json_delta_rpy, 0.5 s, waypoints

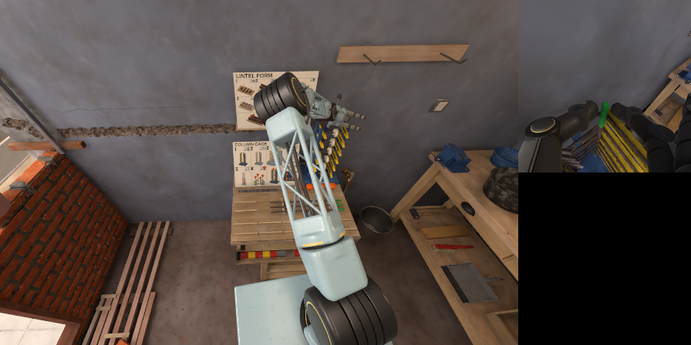R 939 -418 440, 57 -65 -51, -73 -68 6, 18, tips 0 -22 176, 30 118 163, 0 19 178, -30 118 163. Base. Camera 18 190 1078, 67 -11 -74, -16 -99 0

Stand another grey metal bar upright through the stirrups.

{"arm": {"position": {"x": -56.1, "y": 25.3, "z": 31.1}, "rotation": {"roll": 2.6, "pitch": 2.5, "yaw": -0.9}, "grip": 0.02, "thumb": {"thumb_x": 0.0, "thumb_y": 5.1, "thumb_z": -1.5}, "index": {"index_x": 0.0, "index_y": 5.0, "index_z": -4.7}, "middle": {"middle_x": 0.0, "middle_y": -6.5, "middle_z": -2.0}, "ring": {"ring_x": 0.0, "ring_y": 5.0, "ring_z": -4.7}}}
